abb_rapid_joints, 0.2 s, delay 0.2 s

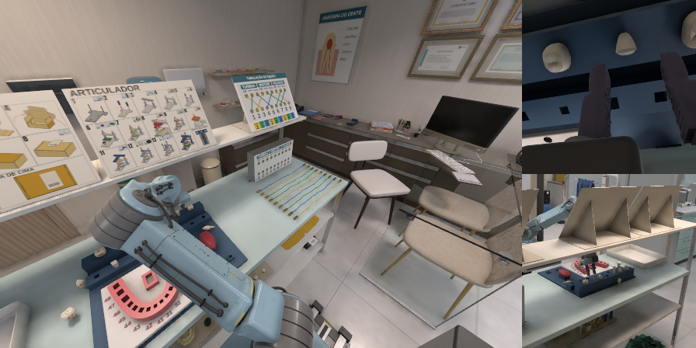R joints -31 53 -49 88 45 50 -50, 700 27 106, 34 -1 -94, -1 -100 1, 36. Torso joints 511. Base. Camera 5 124 697, 61 -57 -56, -68 -73 0
MoveAbsJ [-31.2,53.0,-48.9,88.0,44.5,49.5,-50.3], vmax, fine, tool0;
g_MoveTo 35.8;
Set_torso [510.5];
Set_base [0.0,0.0,0.0];

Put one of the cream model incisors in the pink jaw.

MoveAbsJ [-28.7,57.1,-49.1,80.8,37.8,58.6,-47.3], vmax, fine, tool0;
g_MoveTo 23.7;
Set_base [0.0,0.1,0.0];
